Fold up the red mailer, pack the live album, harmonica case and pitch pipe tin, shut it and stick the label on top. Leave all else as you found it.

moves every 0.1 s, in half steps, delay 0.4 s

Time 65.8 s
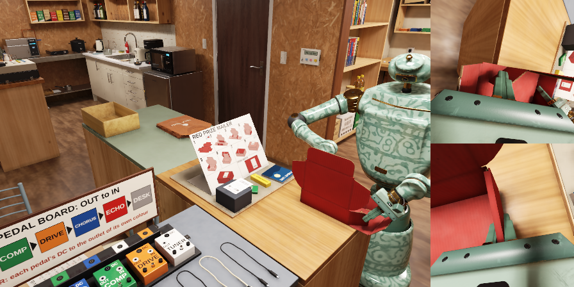C525 R603701542462586467434500575009e605645630 L639692485442581511443450565000e741652464

L445502549482500491500
L431502535487498496500
L426502520490498500500
R500510500497500505500 L451500508
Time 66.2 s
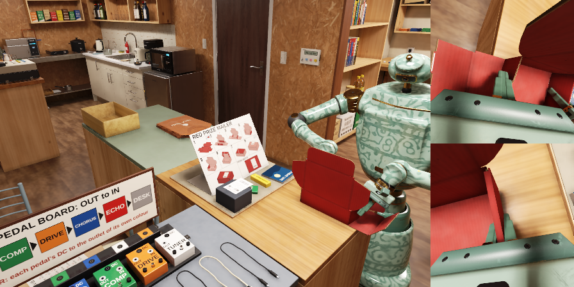C525 R603701542461586467434500575009e605645630 L636693496451587493437471572000e725653468

L488496502500500500500
L534478495509502494500
L567460489519504489500
L579450486523506490500
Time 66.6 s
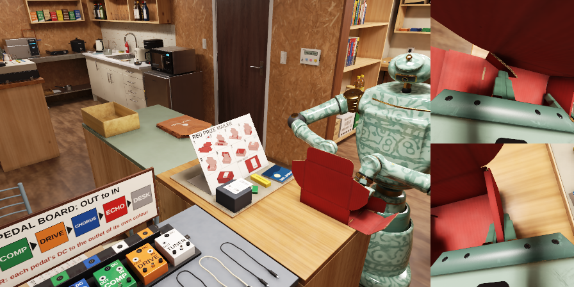C525 R603701543461586467435500576009e605645630 L624693502454588485435479573000e712653475

L577452490523506490500
L578466506515504490500
L585480525506502489500
L591494540500502488500
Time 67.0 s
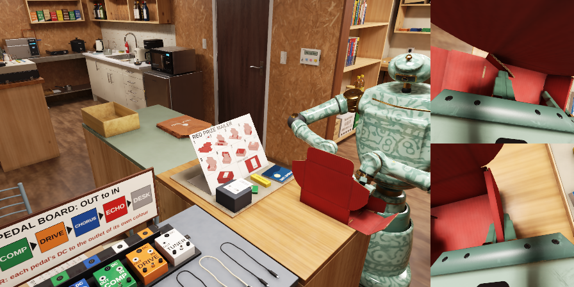C525 R603701543461586467435499576009e605645630 L631688501458590492436476573000e719649469

L597502548496502485500
L595506550494502485500
L588512547494500487500
L568530536494500489500
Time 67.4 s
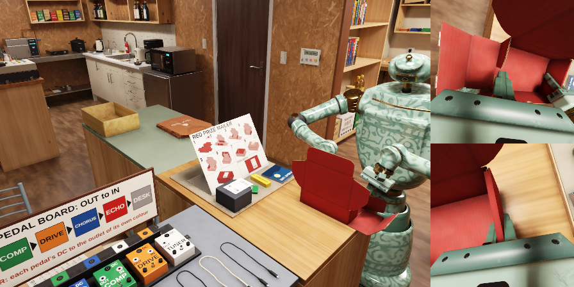C525 R603701543461586467435499576009e605645630 L648681504463593501436474572000e728644464

L546548523
L524566508499502494500
L505572495
L490560475506500497500
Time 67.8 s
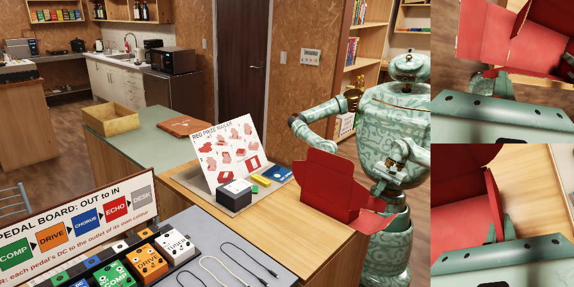C525 R603701543461586467434499576009e605645630 L666683513471596496435483574000e730642462

L481540456510500498500
L467520444514502502500
L451508443517502503500
L435502458521502503500
